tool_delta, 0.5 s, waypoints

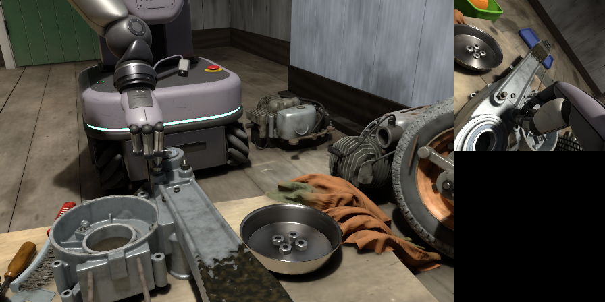R -117 252 554, 0 100 0, 27 0 -96, 3, tips 14 28 104, 13 50 105, 6 37 55, -8 34 50. Camera 465, -1 39 92, 100 4 0

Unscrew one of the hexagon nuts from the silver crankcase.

R500502500499500354497t499506499i501494498m500500500
